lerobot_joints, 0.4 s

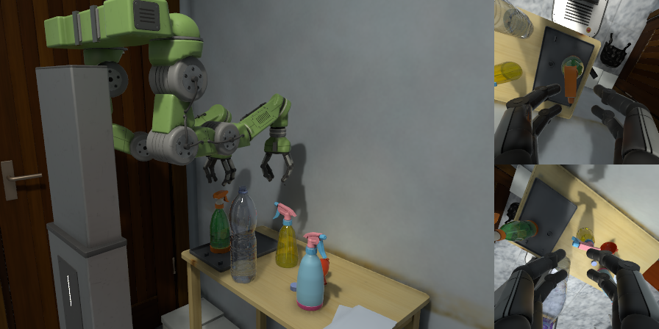R joints -5 -10 86 34 56 -142 121, 523 -160 331, 0 0 -100, 49 -87 0, 30, tips 19 -23 147, 18 23 146, -18 24 147, -18 -23 147. L joints -19 -21 74 61 62 -151 5, 451 77 288, 0 2 -100, -23 97 2, 49, tips 19 33 146, 18 -32 147, -18 -32 147, -18 32 147. Torso joints 835. Base. Camera -505 -1035 681, 69 69 -22, 71 -71 -1
{"right_j1.pos": -5.0, "right_j2.pos": -9.8, "right_j3.pos": 86.4, "right_j4.pos": 33.9, "right_j5.pos": 55.5, "right_j6.pos": -142.3, "right_j7.pos": 121.3, "right_grip.pos": 24, "right_thumb_x.pos": 18.6, "right_thumb_y.pos": -23.4, "right_thumb_z.pos": 146.7, "right_index_x.pos": 18.4, "right_index_y.pos": 22.9, "right_index_z.pos": 146.5, "right_middle_x.pos": -18.4, "right_middle_y.pos": 24.0, "right_middle_z.pos": 146.6, "right_ring_x.pos": -18.4, "right_ring_y.pos": -23.4, "right_ring_z.pos": 146.6, "left_j1.pos": -18.7, "left_j2.pos": -21.0, "left_j3.pos": 74.0, "left_j4.pos": 60.6, "left_j5.pos": 61.8, "left_j6.pos": -151.2, "left_j7.pos": 4.5, "left_grip.pos": 39, "left_thumb_x.pos": 18.8, "left_thumb_y.pos": 32.6, "left_thumb_z.pos": 146.3, "left_index_x.pos": 18.4, "left_index_y.pos": -32.0, "left_index_z.pos": 146.6, "left_middle_x.pos": -18.4, "left_middle_y.pos": -31.9, "left_middle_z.pos": 146.8, "left_ring_x.pos": -18.4, "left_ring_y.pos": 32.4, "left_ring_z.pos": 146.6, "t1.pos": 834.5, "forward.pos": 0.0, "left.pos": 0.0, "turn_left.pos": 0.0}

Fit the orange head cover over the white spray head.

{"right_j1.pos": -5.0, "right_j2.pos": -9.9, "right_j3.pos": 86.4, "right_j4.pos": 34.0, "right_j5.pos": 55.5, "right_j6.pos": -142.3, "right_j7.pos": 121.3, "right_grip.pos": 24, "right_thumb_x.pos": 19.3, "right_thumb_y.pos": -23.7, "right_thumb_z.pos": 146.5, "right_index_x.pos": 18.4, "right_index_y.pos": 23.2, "right_index_z.pos": 146.5, "right_middle_x.pos": -18.4, "right_middle_y.pos": 23.7, "right_middle_z.pos": 146.5, "right_ring_x.pos": -18.4, "right_ring_y.pos": -22.7, "right_ring_z.pos": 146.2, "left_j1.pos": -6.5, "left_j2.pos": -17.6, "left_j3.pos": 77.0, "left_j4.pos": 56.0, "left_j5.pos": 65.8, "left_j6.pos": -156.0, "left_j7.pos": -3.6, "left_grip.pos": 39, "left_thumb_x.pos": 18.8, "left_thumb_y.pos": 33.1, "left_thumb_z.pos": 146.1, "left_index_x.pos": 18.4, "left_index_y.pos": -32.4, "left_index_z.pos": 146.7, "left_middle_x.pos": -18.4, "left_middle_y.pos": -32.2, "left_middle_z.pos": 146.9, "left_ring_x.pos": -18.4, "left_ring_y.pos": 33.6, "left_ring_z.pos": 146.5, "t1.pos": 834.5, "forward.pos": 0.1, "left.pos": 0.1, "turn_left.pos": 0.0}
